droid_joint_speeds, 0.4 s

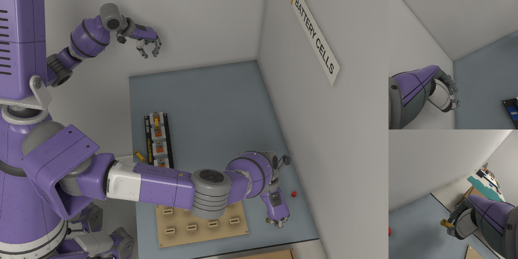R joints 108 63 -121 69 -110 78 -44, 422 -577 55, 0 0 -100, -50 -87 0, 7, tips 15 35 124, 24 57 126, 6 57 125, -10 40 60. L joints 74 23 -28 96 41 -91 9, 595 122 242, 0 0 -100, -91 42 0, 18, tips 15 -30 124, 23 -63 126, 7 -64 125, -10 -40 66. Torso joints 441. Base. Camera -60 -689 1179, 42 39 -82, 64 -77 -4

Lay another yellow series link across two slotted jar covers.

[0.22, 0.17, 0.02, 1.00, -0.37, 0.32, 0.25, 1.00, 0.000, 0.000, 0.000, 0.000, 0.000, 0.000, 0.000, 0.000, 0.000, 0.000, 0.004, -0.008, 0.00, 0.00, 0.00, 0.00, 0.00, 0.00, 0.00, 0.81, 0.000, 0.000, 0.000, 0.000, 0.000, 0.000, 0.000, 0.000, 0.000, 0.000, 0.000, 0.000, 0.000, 0.000, 0.000, 0.000]
